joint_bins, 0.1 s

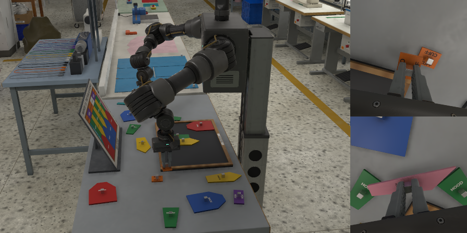R joints 77 39 -108 111 -68 -20 24, 426 -263 69, 1 0 -100, -70 -72 0, 12. L joints 76 45 -121 135 -65 -36 98, 287 292 68, 0 0 -100, 98 22 0, 12. Torso joints 839. Base. Camera 189 1720 955, 4 -91 -42, -100 -3 -2

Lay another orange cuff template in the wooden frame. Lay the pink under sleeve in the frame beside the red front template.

126 124 124 145 124 118 168 0 129 114 128 129 123 129 142 0 127 128 128 128
